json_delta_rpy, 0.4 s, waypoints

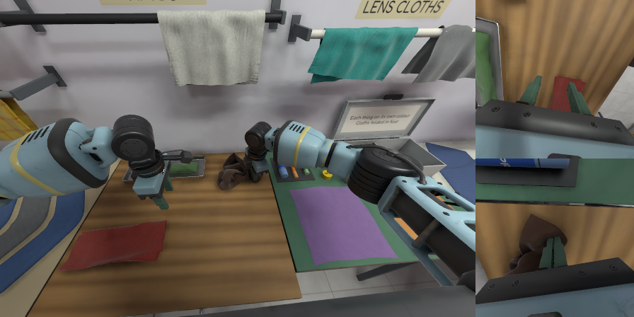R 600 -111 795, 0 -1 -100, -97 -25 0, 2. L 460 175 911, -1 1 -100, -100 1 1, 50. Base. Head -5 45. Camera 194 -7 1314, 70 -6 -71, -9 -100 0

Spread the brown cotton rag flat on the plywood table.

{"right": {"position": {"x": -8.0, "y": 2.8, "z": 23.0}, "rotation": {"roll": -0.4, "pitch": 0.5, "yaw": 6.5}, "grip": 0.00}, "left": {"position": {"x": 0.4, "y": 0.0, "z": -0.2}, "rotation": {"roll": 0.0, "pitch": 0.0, "yaw": -0.1}}, "base": {"forward": 0.1, "left": -0.4, "turn_left": 0.0}}
